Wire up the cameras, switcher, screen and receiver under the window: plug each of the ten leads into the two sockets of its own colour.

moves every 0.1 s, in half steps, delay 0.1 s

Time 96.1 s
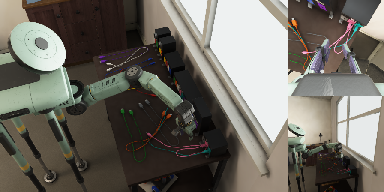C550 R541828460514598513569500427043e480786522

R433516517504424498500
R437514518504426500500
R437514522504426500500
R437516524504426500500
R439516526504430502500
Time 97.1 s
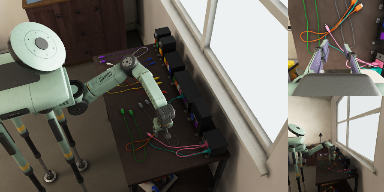C550 R510834470494597525596499527044e474781535

hold
hold
hold
hold
R492510508500492500500
R483522519500482500500
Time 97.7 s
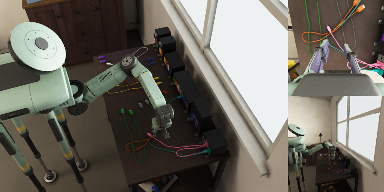C550 R509835470493597525596500528044e474781536

R475536531500464500500
R469544537500448500500
R468546541500444500500
R467542539500450500500
R473532529500468502500
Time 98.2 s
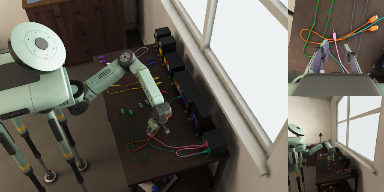C550 R501845480484597521578499563044e471782546

R483520517498486502500
R490510506
R498504502500500500500
R500500500
hold
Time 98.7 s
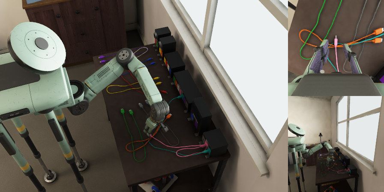C550 R498849483482597519571500570044e468783552

hold
R500506500492502492473e495520524
R500514500481502483500e486542553
R500530504469502471500e465552583
R500542502463504463500
R498546500475504475500
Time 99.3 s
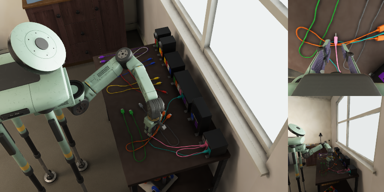C550 R498853483494600506572500569029e464790562

R498544500490502490500
R500536500
R500522500
R500512500
R500504500
